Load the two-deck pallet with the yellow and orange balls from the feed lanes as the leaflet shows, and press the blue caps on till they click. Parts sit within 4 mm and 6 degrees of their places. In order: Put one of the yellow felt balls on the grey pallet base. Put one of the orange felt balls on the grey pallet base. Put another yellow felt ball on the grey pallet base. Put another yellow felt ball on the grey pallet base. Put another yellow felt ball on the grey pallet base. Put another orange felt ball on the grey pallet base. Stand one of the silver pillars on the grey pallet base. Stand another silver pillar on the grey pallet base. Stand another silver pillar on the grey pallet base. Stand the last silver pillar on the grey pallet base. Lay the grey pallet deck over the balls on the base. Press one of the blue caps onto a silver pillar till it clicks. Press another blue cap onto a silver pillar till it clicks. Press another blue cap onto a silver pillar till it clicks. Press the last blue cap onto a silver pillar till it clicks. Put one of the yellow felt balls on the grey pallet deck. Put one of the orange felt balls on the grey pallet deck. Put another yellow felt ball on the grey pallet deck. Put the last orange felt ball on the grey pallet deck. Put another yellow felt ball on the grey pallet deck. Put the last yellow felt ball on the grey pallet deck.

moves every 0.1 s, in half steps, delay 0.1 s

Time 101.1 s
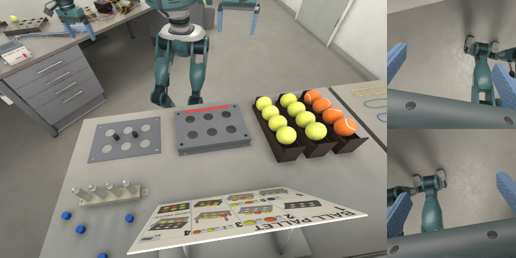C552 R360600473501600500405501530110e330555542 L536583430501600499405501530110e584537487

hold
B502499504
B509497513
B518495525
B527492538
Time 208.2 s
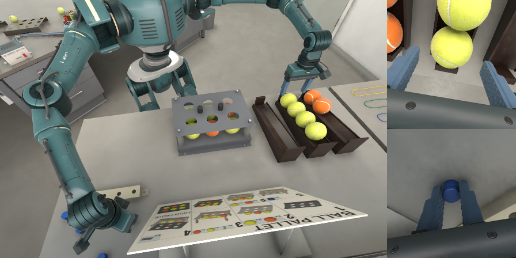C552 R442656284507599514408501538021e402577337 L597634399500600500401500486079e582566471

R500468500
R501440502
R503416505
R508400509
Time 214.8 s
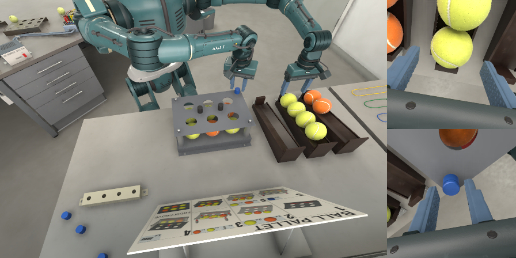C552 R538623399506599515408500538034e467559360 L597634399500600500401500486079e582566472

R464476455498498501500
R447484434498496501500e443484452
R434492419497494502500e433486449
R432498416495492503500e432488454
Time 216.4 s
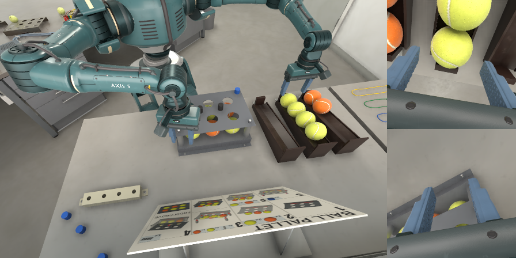C552 R484619329500600496401501515044e411553336 L597634399500600500401500486079e582566472

R431500414491492501500e445504504
R434502414491490501500e449504506
R434500414491490501500
R433498413491492501500
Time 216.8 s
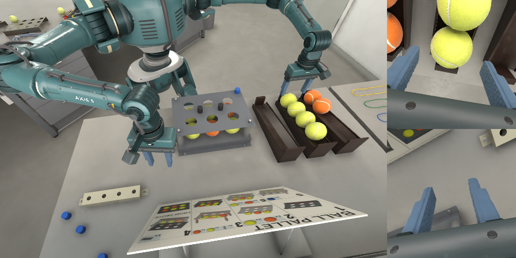C552 R469619310501599489400501508044e398553337 L597634399500600500401500486079e582566472

R434500414491492501500
R434500414491490501500
R434500414491490501500
R434500414493490500500e482502505
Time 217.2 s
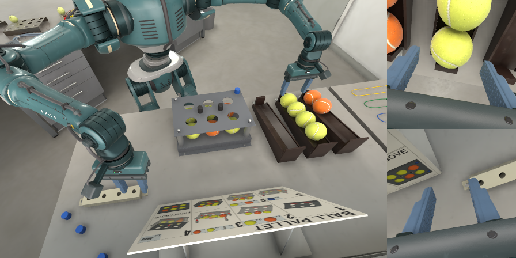C552 R454619290501598483400501501044e389555339 L597634399500600500401500486079e582566472

R433502413493490500500e488504504
R434504414490492500500e493510500
R436520418490492500500e501516497
R441538422490490500500e506520498
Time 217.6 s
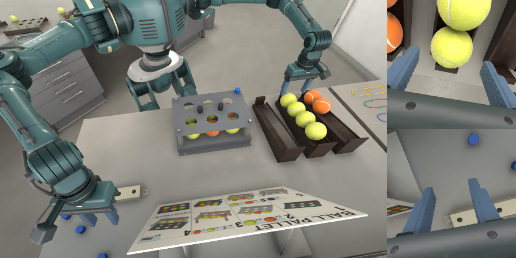C552 R439620271503597477400501494044e387557339 L597634399500600500401500486079e582566472

R451562436493490500500
R464582452493492500500
R480586470
R493578486497498499500
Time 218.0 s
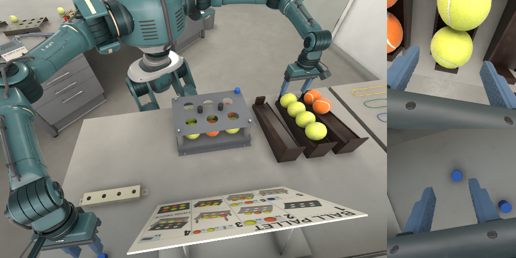C552 R429635259504596472401501488044e389564338 L597634399500600500401500486079e582567472

R499556496497498499500
R500534500
R502514499
hold
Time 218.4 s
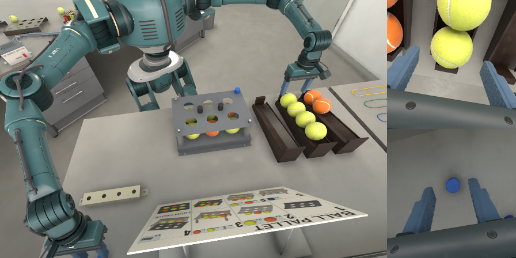C552 R428646258505596471401501487044e392570338 L597634399500600500401500486079e582567472

R501500502
hold
hold
R501510497
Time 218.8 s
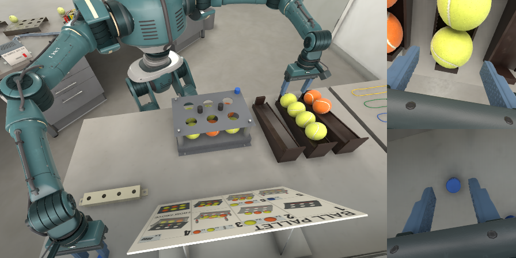C552 R428646258505596471401501487044e392570338 L597634399500600500401500486079e582567472

R501522497
R499534498
R500542500
R500534500
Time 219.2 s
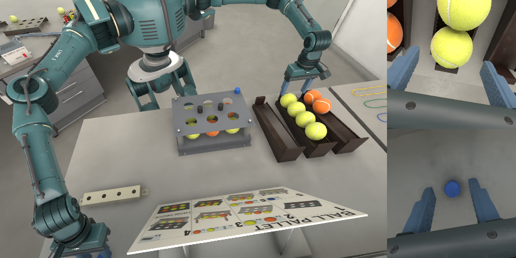C552 R428651257505596471401501487044e394573338 L597634399500600500401500486079e582567472

R500522500
R500510500
hold
hold
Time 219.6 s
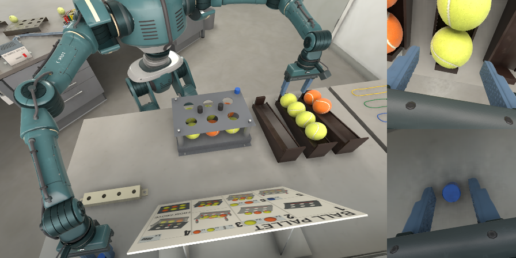C552 R428656257505596471401501487044e396576338 L597634399500600500401500486079e582567472

R500500500500500500460
R500500500500500500460
R500500500500500500460
R500500500500500500466
hold
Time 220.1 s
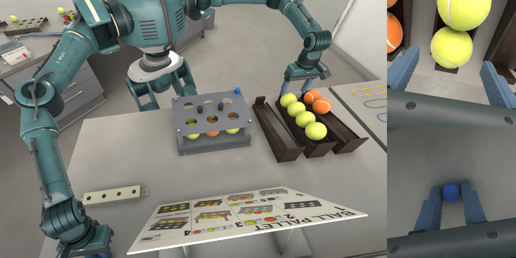C552 R428656257505596471401501487022e396576338 L597634399500600500401500486079e582567472

hold
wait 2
R500488500
R501472502e490476500
R512450511500498500500
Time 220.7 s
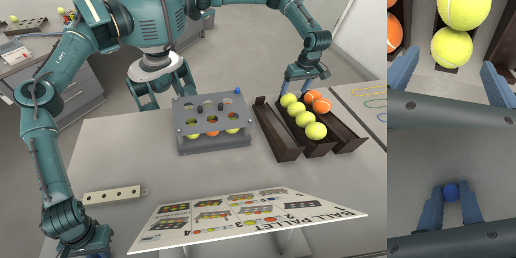C552 R428655257505596471401501487021e396576338 L597634399500600500401500486079e582567472

R529436524
R548440542500494500500
R566454557502488499500
R574470565502486499500
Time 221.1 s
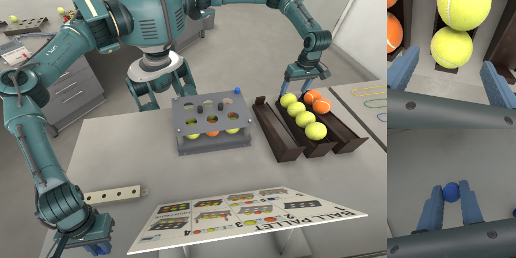C552 R435642262506595470401501484021e390567338 L597634399500600500401500486079e582566471

R578480568500486500500e502478499 Le500502500
R580484566500486500500e512482496
R581486568502484499500e518488495
R581488568502484499500e523492494
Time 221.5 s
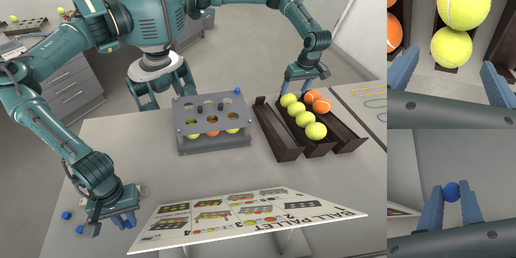C552 R451637277509595471404501474021e390563338 L597634399500600500401500486079e582567471

R580486566500486500500e532486493
R581486568500486500500
R578486568501484502500
R578486568500484500500
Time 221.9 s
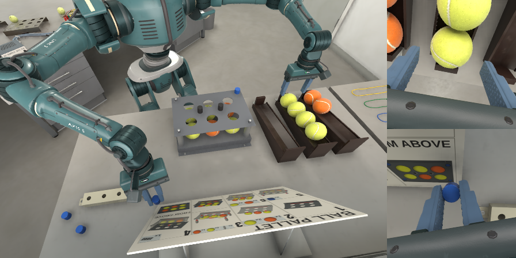C552 R469634292512595473407501463021e396560337 L597634399500600500401500486079e582567472

R580486566500484500500
R581486568502484499500e555488496
R581486568502486499500
R578486568500486500500
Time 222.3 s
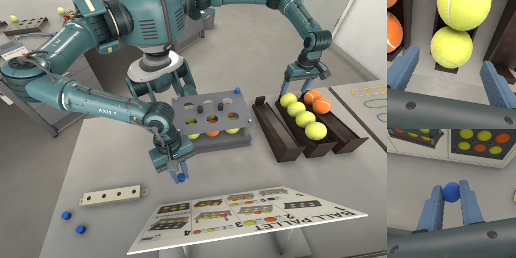C552 R487630307515596475413501452021e407558336 L597634399500600500401500486079e582567472

R579486569500484500500
R578486568500484500500e568494507
R581486568500486500500e571488512
R581486568500486500500e573494515
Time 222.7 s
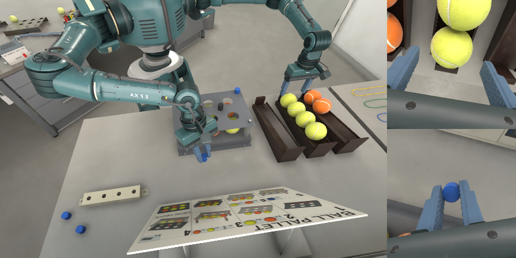C552 R504627323518596477419501442021e421557336 L597634399500600500401500486079e582567472

R577486566500484500500e569494518
R577486566501484497500
R580484566501486497500
R581484568500486500500
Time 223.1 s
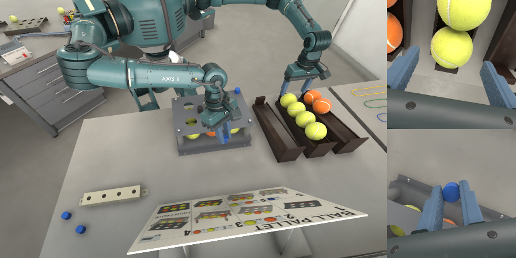C552 R522624338521596479426502433021e437556340 L597634399500600500401500486079e582567472

R577486566500488500500e575498538
R568488560500492500500e566494539
R556490549499494498500
R539494532
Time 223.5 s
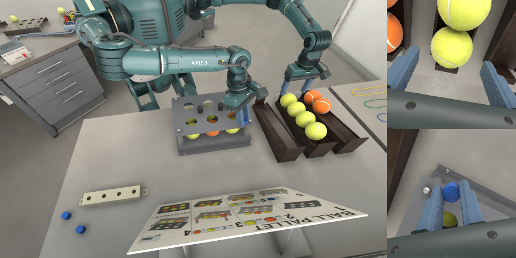C552 R539621353522596481432502427021e453556349 L597634399500600500401500486079e582567472

R522496519
R510498508
hold
hold
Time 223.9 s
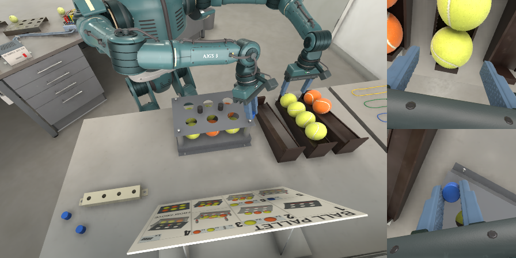C552 R544620358523595481433502426021e458556352 L597634399500600500401500486079e582567472

R500512500
R500524500499500503500
R500528500
R500526500
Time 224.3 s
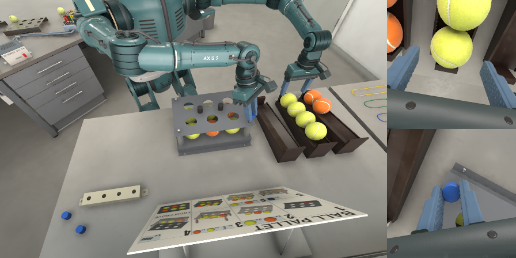C552 R544623358522596481433501426021e459557353 L597634399500600500401500486079e582567472

R499526498
R500528500
R500524500
R497532499
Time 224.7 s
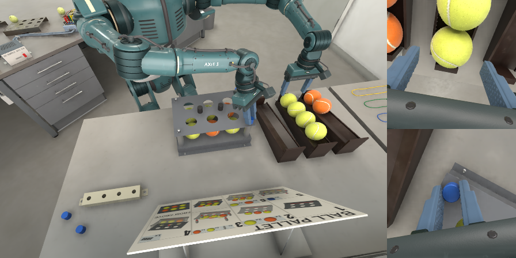C552 R545627358523595481433501426021e459560353 L597634399500600500401500486079e582567472

R499532498
hold
hold
R497520499
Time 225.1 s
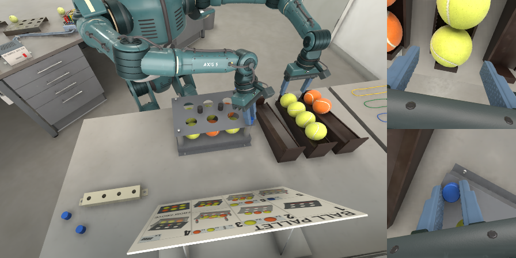C552 R545628358524595480433501426021e459561353 L597634400500600500401500486079e582567472

R497510499
R500504500e502492503
R500500500e502490503
R500496500e501494502
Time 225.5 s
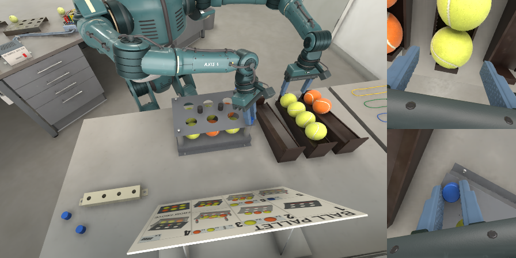C552 R545628358523595481433501426021e459560353 L597634399500600500401500486079e582567472

Re500500500
R498494501
hold
hold
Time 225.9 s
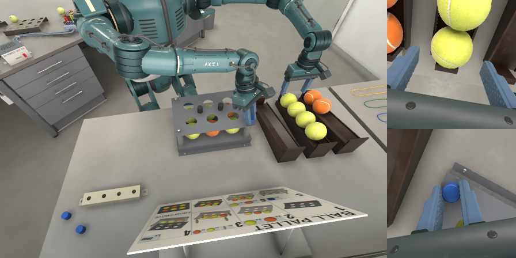C552 R544627358522596481433501426021e459560353 L597634399500600500401500486079e582566472

hold
R499498498500500500513
hold
hold
hold
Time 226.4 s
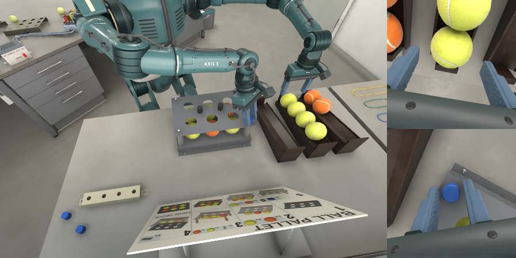C552 R544627357523596481433501426034e459559353 L597634399500600500401500486079e582566472

R501494502
R501482502
R494472499
R485468493
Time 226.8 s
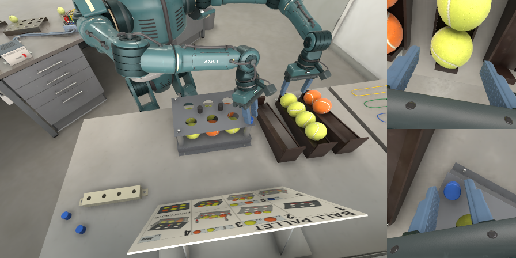C552 R544624358523596481433501426034e459558353 L597634399500600500401500486079e582566472

R467474484501500502510
R439486472502500503500
R418498462505498504500e426486456
R407504457506498505500
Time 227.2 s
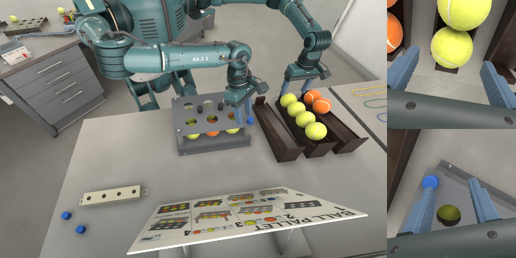C552 R535619353521596482433501426044e452555348 L597634399500600500401500486079e582566472

R404508457507498507500
R403512458507496510500
R402512456508496512500e418498476
R403512458510498510500
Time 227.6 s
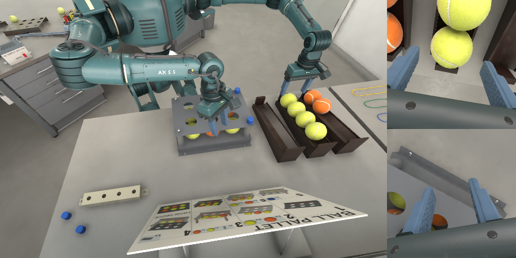C552 R513621343517598487435501424044e433555339 L597634399500600500401500486079e582567472

R403510458508498509500
R402510456507496510500
R402510456507496510500
R406512458508496512500e425502501
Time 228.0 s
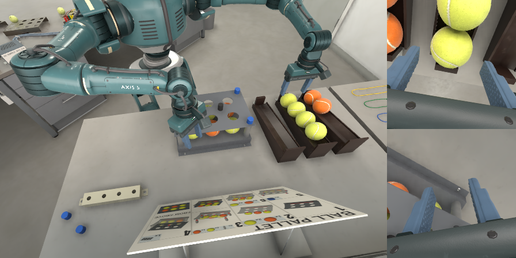C552 R492623333510599493437501422044e414555336 L597634399500600500401500486079e582567472

R403512458508498512500e430502504
R402510456507498510500e432504508
R402510456507496510500e435506511
R403508455507496510500e437504514
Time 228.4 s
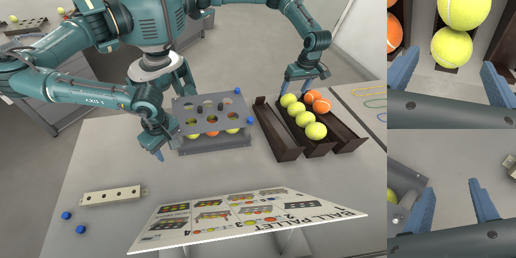C552 R470626323503600499439501421044e397556337 L597634399500600500401500486079e582567472

R403510455507498510500e443506515
R403510458507498510500e450508515
R402510456508496512500e457504515
R403510455508496512500
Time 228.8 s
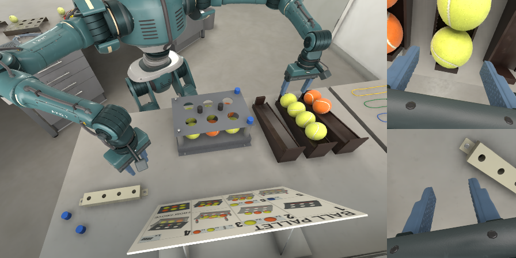C552 R449628313496600504441501419044e384558340 L597634399500600500401500486079e582567472

R404510457505496511500
R402510456505498511500
R402508456507498510500
R402508456507496510500
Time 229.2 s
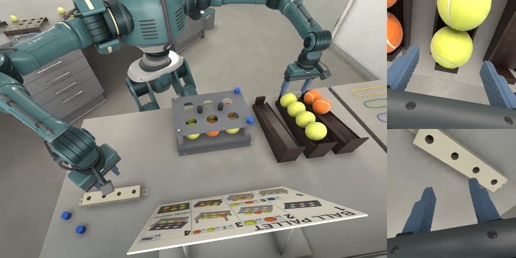C552 R427630303488599509443501418044e376560343 L597634399500600500401500486079e582567472

R404510457505496511500
R403512455505496511500e495500503
R403516455505498511500
R407524457504498509500
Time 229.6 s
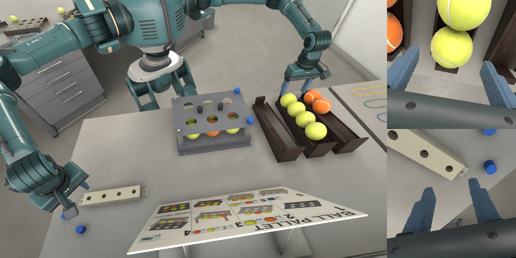C552 R405632293480597513445500416044e373561345 L597634399500600500401500486079e582567472

R419538464505498507500
R442548472503498505500
R467546484
R484536491
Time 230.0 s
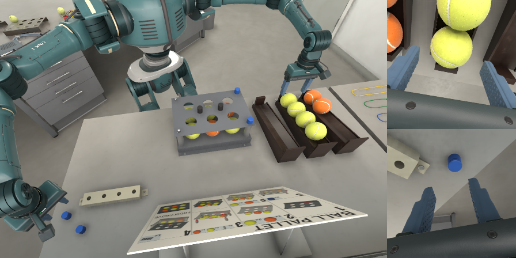C552 R390641286476596517446501416044e375564344 L597634399500600500401500486079e582567472

R496520498
R502508499
R500502500498500501500
R500500500
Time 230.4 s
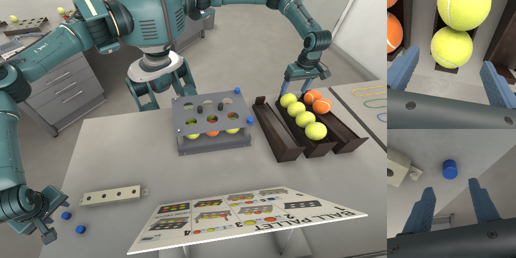C552 R389645286476596516446500416044e376567343 L597634399500600500401500486079e582567472

hold
R500504500
R502514499
R502528499
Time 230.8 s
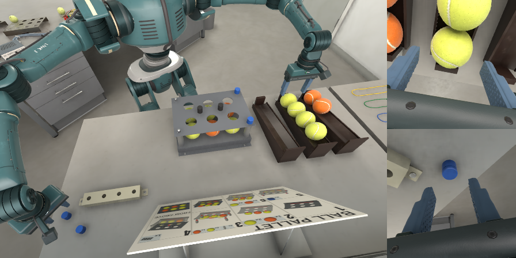C552 R388646286475596516446500416044e376567343 L597634399500600500401500486079e582567472

R499540498
R500540500
R502530499
R500516500e508502497
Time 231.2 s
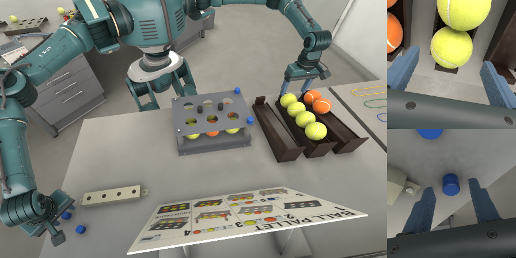C552 R389654286475596516446500416044e379570342 L597634399500600500401500486079e582567472

hold
hold
hold
R500500500500500500460
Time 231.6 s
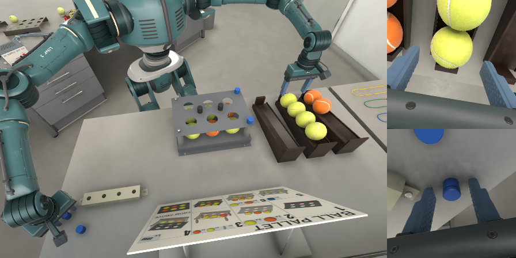C552 R389655286475596516446500416044e380570342 L597634399500600500401500486079e582567472

R500500500500500500460
R500500500500500500460
hold
hold
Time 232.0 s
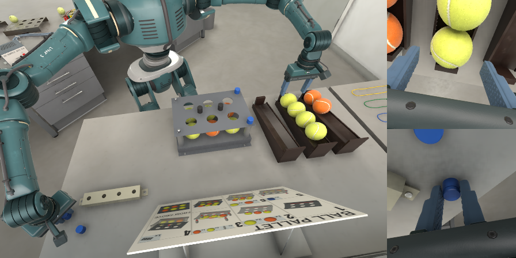C552 R389655286475596516446500416021e380570342 L597634399500600500401500486079e582567472

hold
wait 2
R500486500
R502472503
R516456520500498500500
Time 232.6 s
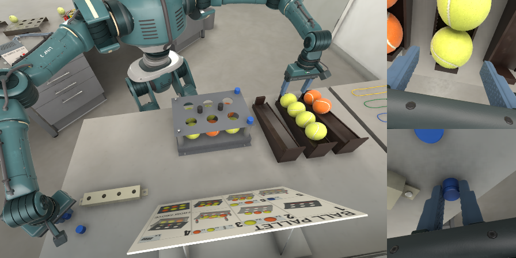C552 R389654286475596516446500416020e379570342 L597634399500600500401500486079e582567472

R533446541
R551450560500498500500
R561464575502498499500
R566474581502496499500e476484514 Le500502500
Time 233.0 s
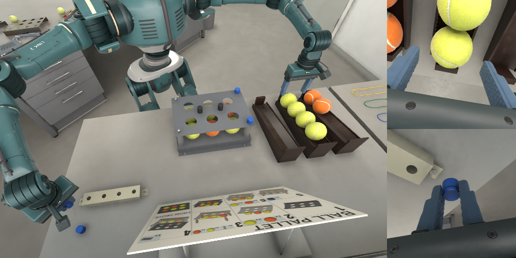C552 R395644294475596514448499415020e371565346 L597634399500600500401500486079e582567472

R567478583502496499500
R568480582503496501500
R568482582503496501500
R570482580502496499500
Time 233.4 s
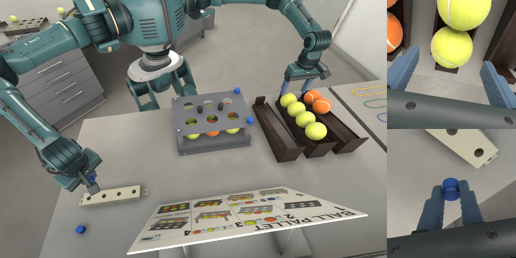C552 R410638312475596514450499413020e367562348 L597634399500600500401500486079e582567472

R570482583500496500500e516492491
R568482582500496500500e524488486
R568482582503496501500e535490481 Le499494503
R570480583503496501500e540492477
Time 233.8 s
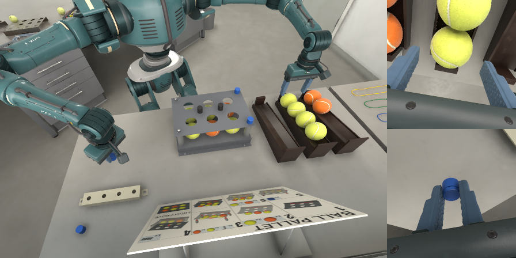C552 R425634330474596512453499412020e370561346 L597634399500600500401500486079e582567472

R570480583502496499500e549490476
R567482583502496499500e556488476
R567482580502496499500
R568482582502496499500
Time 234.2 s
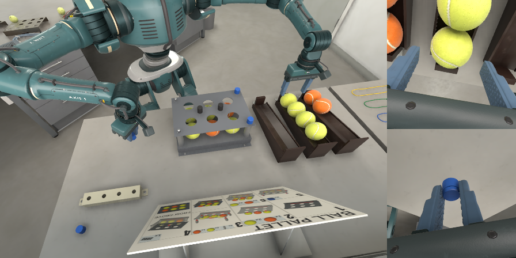C552 R440630348474596512456500410020e381558341 L597634399500600500401500486079e582566471

R568482582500496500500
R568482582501496502500
R568482582503496501500e599486488
R568482582502496499500
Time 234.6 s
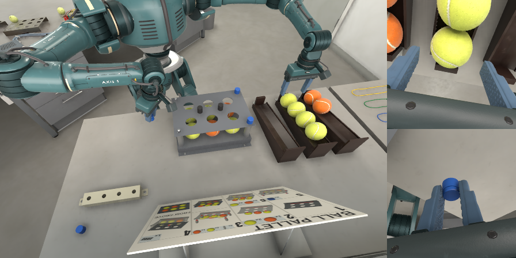C552 R455625366472595512459499409020e400557336 L597634399500600500401500486079e582567472

R566480578
R559484568502498499500
R550486558502498499500
R534490542
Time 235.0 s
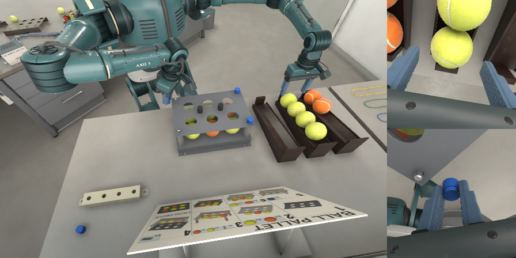C552 R469621384472595512462500408020e422554337 L597634399500600500401500486079e582566471

R520494525
R510498510
hold
hold
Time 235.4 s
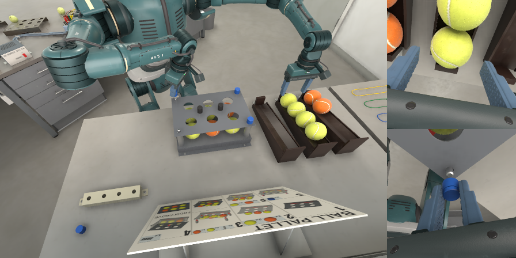C552 R474620390473595512462501408020e430554338 L597634399500600500401500486079e582566471

R499512498
R499524498499500498500e499506498
R499528498e503506501
R500526500
